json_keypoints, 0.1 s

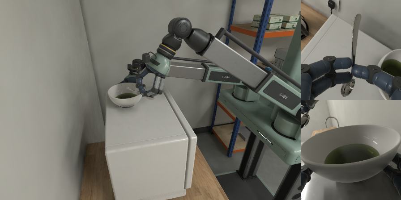R 782 -12 30, 31 93 -19, 94 -33 -8, 112, tips 0 -66 146, 12 67 146, -12 60 147. L 744 162 118, 55 11 -83, 44 -88 17, 0, tips 0 10 130, 12 -6 130, -12 -6 129. Camera 815 717 420, -15 -85 -51, -98 19 -3
{"right": {"points": [745.2, -123.5, 53.0, 719.6, 10.0, 35.4, 844.2, -33.1, 24.5], "thumb": [0.0, -65.8, 145.8], "index": [11.5, 67.0, 145.7], "middle": [-11.5, 60.1, 147.2]}, "left": {"points": [677.8, 149.0, 217.4, 748.0, 153.7, 119.7, 739.1, 171.3, 116.2], "thumb": [0.0, 9.7, 129.7], "index": [11.5, -6.4, 130.2], "middle": [-11.5, -5.6, 129.3]}}

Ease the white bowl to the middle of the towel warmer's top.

{"right": {"points": [732.8, -107.2, 52.8, 714.1, 23.7, 34.7, 824.5, -14.2, 25.0], "thumb": [0.0, -61.6, 146.5], "index": [11.5, 59.3, 147.4], "middle": [-11.5, 60.2, 147.1]}, "left": {"points": [679.0, 126.0, 220.3, 749.0, 134.3, 122.7, 740.2, 152.1, 119.9], "thumb": [0.0, 6.9, 127.8], "index": [11.5, -5.2, 130.0], "middle": [-11.5, -3.4, 128.0]}}
